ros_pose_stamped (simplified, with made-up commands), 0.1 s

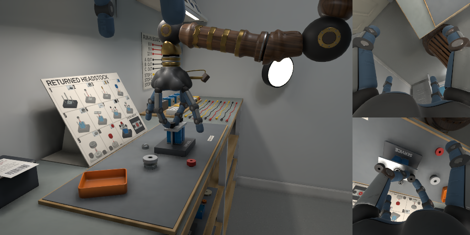R 541 -342 123, -1 0 -100, 56 83 0, 18, tips 0 -19 178, 116 0 177, -1 19 179, -116 0 177. L 559 205 368, 0 0 -100, 0 -100 0, 195, tips 0 110 179, 110 0 179, 0 -110 179, -110 0 179. Base. Camera 412 435 322, 14 -96 -23, -99 -15 0
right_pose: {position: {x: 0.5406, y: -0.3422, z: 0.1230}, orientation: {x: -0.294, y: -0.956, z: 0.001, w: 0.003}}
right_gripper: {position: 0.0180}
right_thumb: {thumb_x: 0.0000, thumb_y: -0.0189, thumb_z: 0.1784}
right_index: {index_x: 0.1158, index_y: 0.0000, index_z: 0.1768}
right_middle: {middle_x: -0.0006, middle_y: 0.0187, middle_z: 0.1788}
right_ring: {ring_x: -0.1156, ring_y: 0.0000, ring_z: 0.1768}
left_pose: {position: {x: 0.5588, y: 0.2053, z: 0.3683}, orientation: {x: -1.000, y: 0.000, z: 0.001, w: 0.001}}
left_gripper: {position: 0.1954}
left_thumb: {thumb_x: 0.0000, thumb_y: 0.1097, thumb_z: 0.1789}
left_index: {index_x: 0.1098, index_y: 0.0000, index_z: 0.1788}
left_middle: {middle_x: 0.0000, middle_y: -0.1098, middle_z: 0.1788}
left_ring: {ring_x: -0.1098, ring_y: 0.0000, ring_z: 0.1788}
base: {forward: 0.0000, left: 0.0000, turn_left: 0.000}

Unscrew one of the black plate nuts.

right_pose: {position: {x: 0.5405, y: -0.3424, z: 0.1231}, orientation: {x: -0.323, y: -0.946, z: -0.001, w: 0.002}}
right_gripper: {position: 0.0198}
right_thumb: {thumb_x: 0.0000, thumb_y: -0.0194, thumb_z: 0.1781}
right_index: {index_x: 0.1168, index_y: 0.0000, index_z: 0.1768}
right_middle: {middle_x: -0.0006, middle_y: 0.0202, middle_z: 0.1787}
right_ring: {ring_x: -0.1151, ring_y: 0.0000, ring_z: 0.1766}
left_pose: {position: {x: 0.5586, y: 0.2052, z: 0.3684}, orientation: {x: -1.000, y: 0.000, z: 0.002, w: 0.001}}
base: {forward: -0.0001, left: 0.0000, turn_left: 0.000}
